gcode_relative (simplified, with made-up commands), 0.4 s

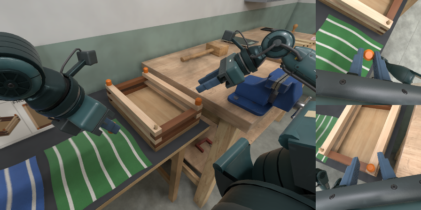R 346 -437 167, 64 38 -67, 51 -86 0, 38. L 362 -127 167, 13 -48 -87, -96 -27 1, 21. Base. Head -39 38. Camera 97 -54 423, 61 -50 -61, -63 -78 0

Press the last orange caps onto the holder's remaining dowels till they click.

T1 G91 G1 X1.4 Y-0.3 Z7.1
T2 G91 G1 X-12.1 Y-81.8 Z-2.9 A-0.4 B0.1 C-0.5 S10.8
